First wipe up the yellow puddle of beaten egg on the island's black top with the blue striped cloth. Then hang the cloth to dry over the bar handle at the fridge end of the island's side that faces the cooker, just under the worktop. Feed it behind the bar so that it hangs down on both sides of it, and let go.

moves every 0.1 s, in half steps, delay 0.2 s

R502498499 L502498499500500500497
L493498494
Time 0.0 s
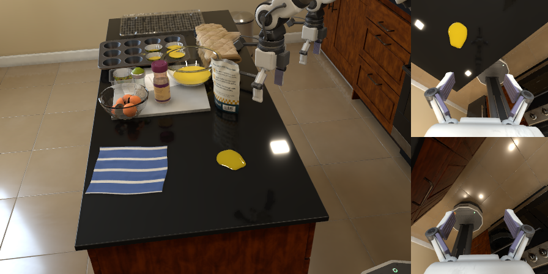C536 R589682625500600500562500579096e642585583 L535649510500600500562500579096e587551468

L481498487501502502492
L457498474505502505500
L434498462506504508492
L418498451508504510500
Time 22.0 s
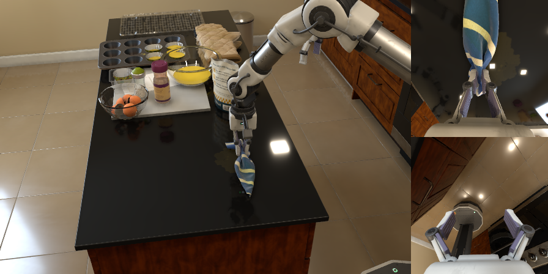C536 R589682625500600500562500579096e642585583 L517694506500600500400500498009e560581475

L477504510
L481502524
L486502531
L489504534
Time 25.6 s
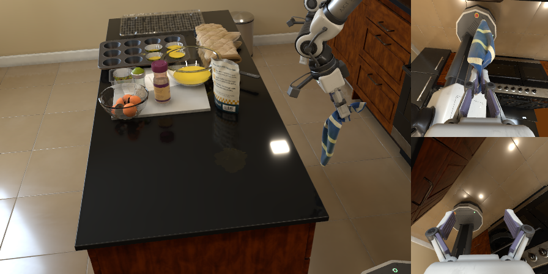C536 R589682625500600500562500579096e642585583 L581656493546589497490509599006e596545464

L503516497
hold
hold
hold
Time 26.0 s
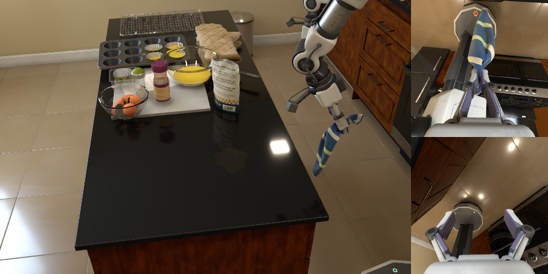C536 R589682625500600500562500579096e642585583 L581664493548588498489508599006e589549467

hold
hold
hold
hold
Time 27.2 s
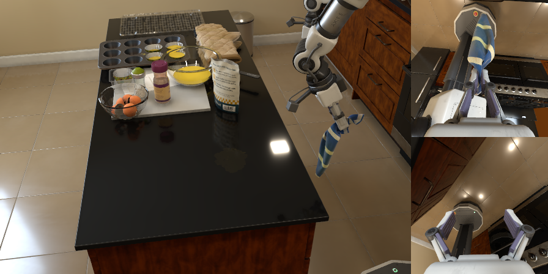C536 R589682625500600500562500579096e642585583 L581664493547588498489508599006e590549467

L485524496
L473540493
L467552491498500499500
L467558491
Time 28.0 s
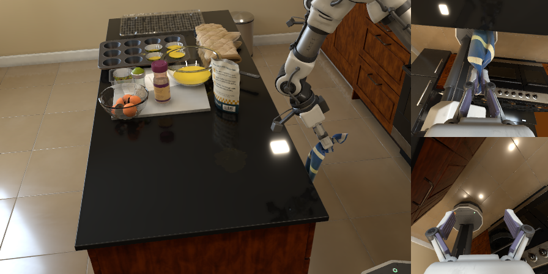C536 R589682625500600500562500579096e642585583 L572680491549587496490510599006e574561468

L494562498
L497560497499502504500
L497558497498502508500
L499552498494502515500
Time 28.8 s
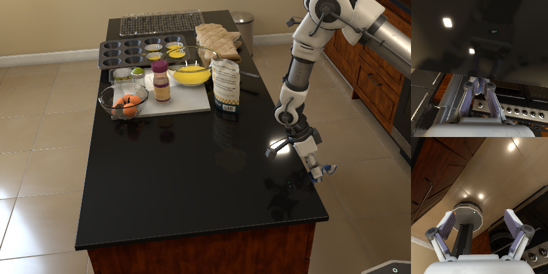C536 R589682625500600500562500579096e642585583 L568705490538592490491514599006e565578479

L499534498490504528500
L502526499491504525500
L508520500492504521500
L518510501493502517500
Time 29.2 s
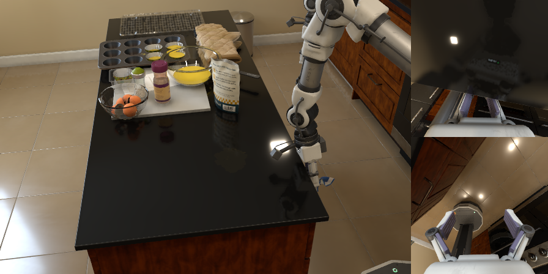C536 R589682625500600500562500579096e642585583 L568714490516597482489520597006e573583493

L527502501494502513500
L529502501496502509500
L527506501497500505500
L516516500498500501500
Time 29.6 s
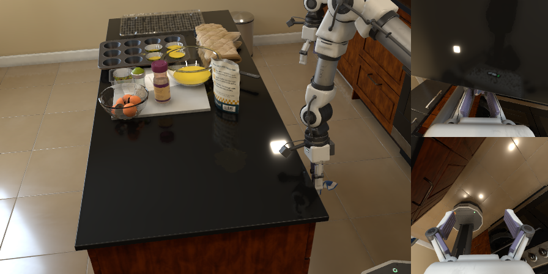C536 R589682625500600500562500579096e642585583 L572715491506597478489523597006e581584501

L506526500
L502532499
L502530499
L502524499
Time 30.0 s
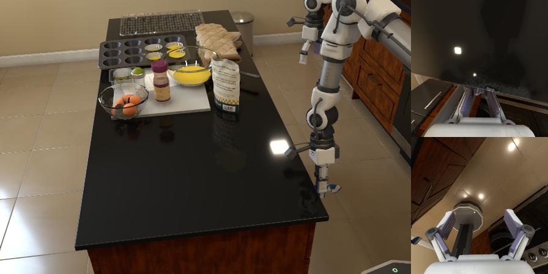C536 R589682625500600500562500579096e642585583 L574719491505597476488524596006e585588506

L502516499
L502508499
hold
hold
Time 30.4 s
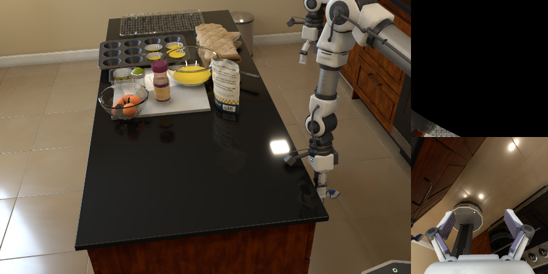C536 R589682625500600500562500579096e642585583 L574724491505597476488524596006e582593506

hold
hold
hold
hold
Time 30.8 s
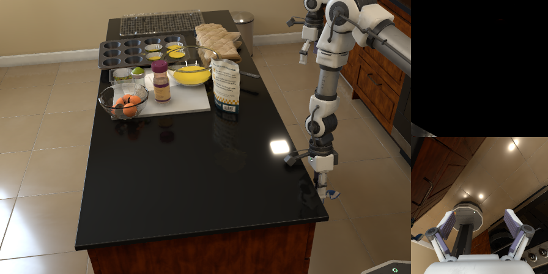C536 R589682625500600500562500579096e642585583 L574724491505597476488524596006e582594506

hold
hold
L502504499
L502510499
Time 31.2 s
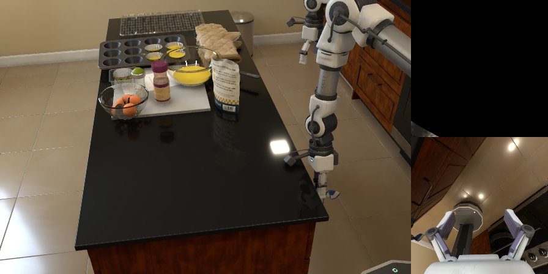C536 R589682625500600500562500579096e642585583 L574724491505597476488524596006e582594506

L502512499
L502512499500500500523
hold
hold
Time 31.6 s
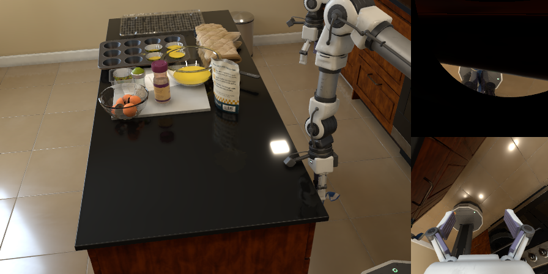C536 R589682625500600500562500579096e642585583 L574726491505597476488524596006e581595507

L502498499
L502498499500500500540
L502498499500500500540
L502498499500500500540
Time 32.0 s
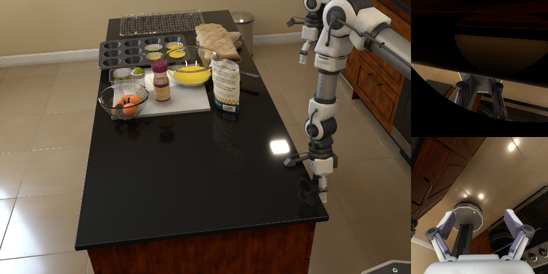C536 R589682625500600500562500579096e642585583 L574727491505597476488524596040e581596507

L502498499500500500523
hold
hold
hold
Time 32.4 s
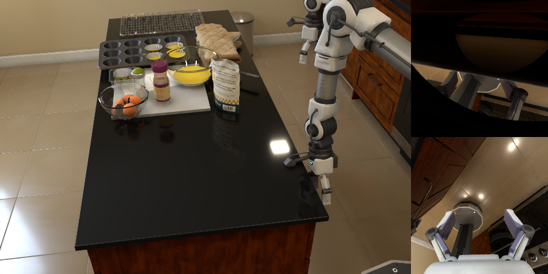C536 R589682625500600500562500579096e642585583 L574727491505597476488524596087e581596507

L502490501
L502478501502500499500
L502460499505500497500
L504444499505500495500
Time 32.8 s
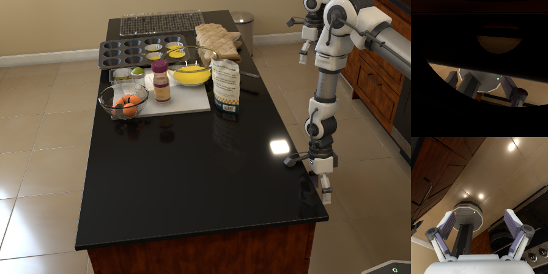C536 R589682625500600500562500579096e642585583 L574726491505597476488524596087e581596507

L504432499506500491500
L502428501510498486500
L500424500512496478500
L498420499513496474500
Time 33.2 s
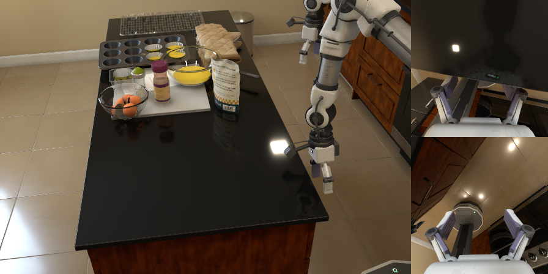C536 R589682625500600500562500579096e642585583 L574714491510598481489520597087e583585503

L497414497515498475500
L497408497514498479500
L497406497510498484500
L499410498507498487500
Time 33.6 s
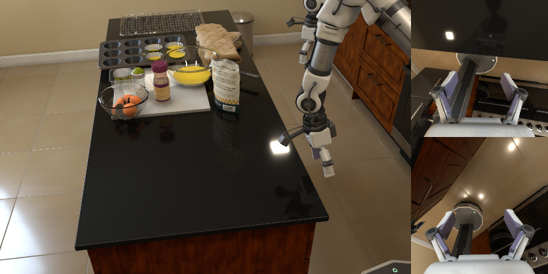C536 R589682625500600500562500579096e642585583 L573697491526596491490512599087e579570487

L498432499504498491500
L498456499504498493500
L498480499
L501492498
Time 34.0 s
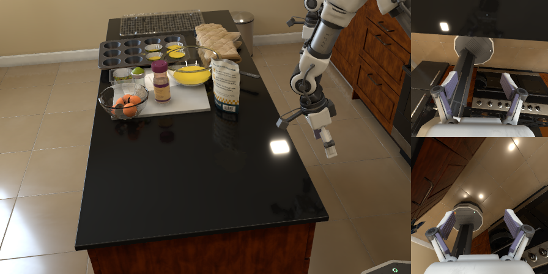C536 R589682625500600500562500579096e642585583 L573680491534594497489507599087e580558473

hold
hold
L502500499
hold
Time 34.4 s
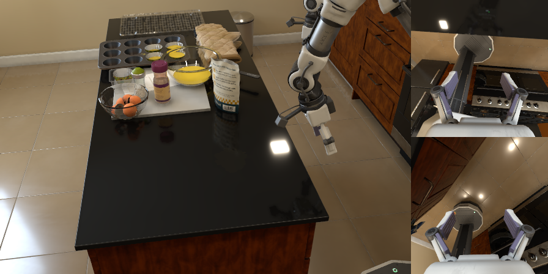C536 R589682625500600500562500579096e642585583 L573679491535594498489507599087e580556470

hold
hold
hold
hold
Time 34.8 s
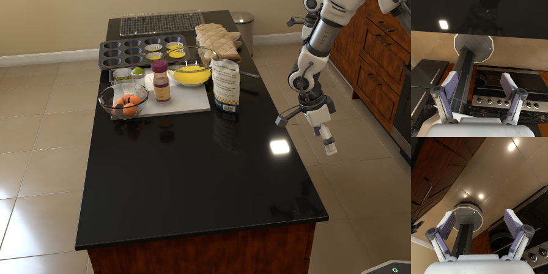C536 R589682625500600500562500579096e642585583 L573679491535594498489507599087e580557470

hold
hold
hold
hold
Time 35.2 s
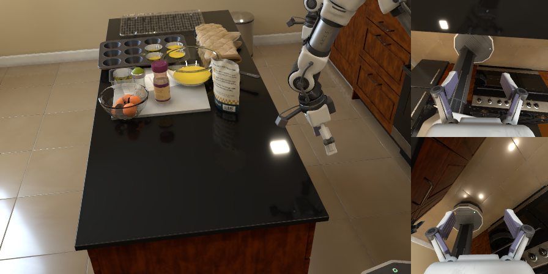C536 R589682625500600500562500579096e642585583 L573679491535594498489507599087e580557470

hold
hold
hold
hold
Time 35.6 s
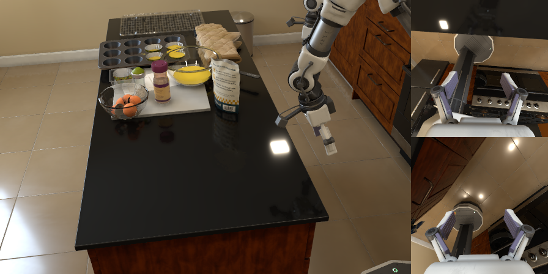C536 R589682625500600500562500579096e642585583 L573679491535594498489507599087e580557470

hold
hold
hold
hold
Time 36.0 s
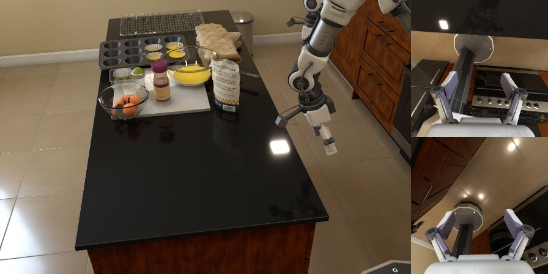C536 R589682625500600500562500579096e642585583 L573679491535594498489507599087e580557470

done
